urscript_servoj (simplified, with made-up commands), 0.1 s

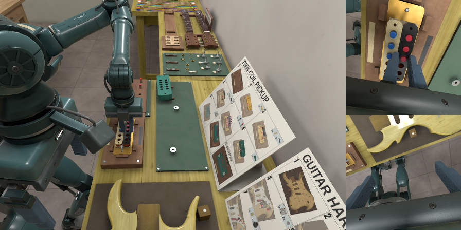R joints 146 48 -112 105 -50 102 -126, 364 -220 1163, 0 0 -100, 0 -100 0, 110. L joints 113 38 -114 123 -80 72 -3, 359 127 915, 0 0 -100, 99 13 0, 17. Torso joints 344. Base. Camera 525 -386 1471, -2 73 -68, 100 7 5
right: servoj([2.5402, 0.8371, -1.9491, 1.8330, -0.8759, 1.7768, -2.1965])
right: rq_move(0)
left: servoj([1.9719, 0.6616, -1.9972, 2.1533, -1.3979, 1.2633, -0.0448])
left: rq_move(215)
set_torso([0.344])
set_base([0.000, 0.000, 0.0000])

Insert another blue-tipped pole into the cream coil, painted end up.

right: servoj([2.5399, 0.8376, -1.9494, 1.8342, -0.8762, 1.7762, -2.1961])
left: servoj([1.9806, 0.6643, -1.9892, 2.1533, -1.3852, 1.2721, -0.0488])
left: rq_move(203)
